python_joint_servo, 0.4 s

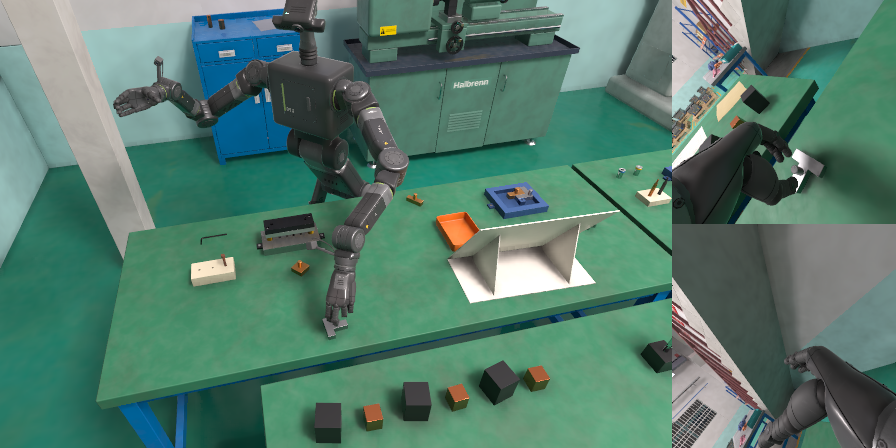R joints 28 49 2 119 -131 36 -78, 522 -280 477, 56 82 13, 81 -57 11, 96, tips 15 -12 123, 21 106 124, 4 106 125, -13 107 122, -28 104 102. L joints 66 51 -70 50 63 -47 25, 618 518 70, 0 0 -100, -94 -35 0, 28, tips 15 -25 125, 24 -68 125, 7 -68 125, -10 -40 66, -21 -39 59. Torso joints 368. Base. Camera 1266 973 1081, -63 -43 -65, -55 83 -2
right.servo_j([0.486, 0.847, 0.034, 2.072, -2.285, 0.633, -1.359])
right.gripper.move(0.096)
right.move_thumb(0.015, -0.012, 0.123)
right.move_index(0.021, 0.106, 0.124)
right.move_middle(0.004, 0.106, 0.125)
right.move_ring(-0.013, 0.107, 0.122)
right.move_little(-0.028, 0.104, 0.102)
left.servo_j([1.154, 0.887, -1.213, 0.880, 1.097, -0.820, 0.435])
left.gripper.move(0.028)
left.move_thumb(0.015, -0.025, 0.125)
left.move_index(0.024, -0.068, 0.125)
left.move_middle(0.007, -0.068, 0.125)
left.move_ring(-0.010, -0.040, 0.066)
left.move_little(-0.021, -0.039, 0.059)
torso.move(0.368)
base.move(0.000, 0.000, 0.000)

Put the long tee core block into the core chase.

left.servo_j([1.120, 0.850, -1.207, 0.814, 1.103, -0.769, 0.409])
left.gripper.move(0.014)
left.move_thumb(0.015, -0.033, 0.125)
left.move_index(0.024, -0.061, 0.125)
left.move_middle(0.007, -0.061, 0.125)
